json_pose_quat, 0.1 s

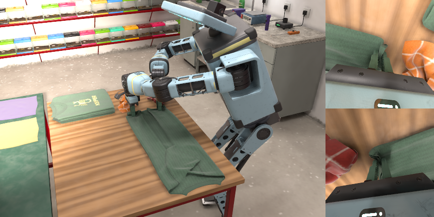R 385 -121 795, 0 5 -100, -30 95 4, 12. L 538 -70 795, -2 5 -100, 29 -96 -5, 11. Base. Camera 450 1425 1693, -5 -86 -50, -100 7 -2
{"right": {"position": [0.385, -0.121, 0.795], "rotation": [0.003, -0.151, 0.988, 0.023], "gripper": 0.012}, "left": {"position": [0.538, -0.070, 0.795], "rotation": [0.025, -0.989, -0.148, 0.005], "gripper": 0.011}, "base": [0.000, 0.000, 0.000]}

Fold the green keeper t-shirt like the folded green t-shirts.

{"right": {"position": [0.384, -0.117, 0.791], "rotation": [0.002, -0.146, 0.989, 0.019], "gripper": 0.006}, "left": {"position": [0.537, -0.066, 0.792], "rotation": [0.025, -0.989, -0.148, 0.004], "gripper": 0.007}}
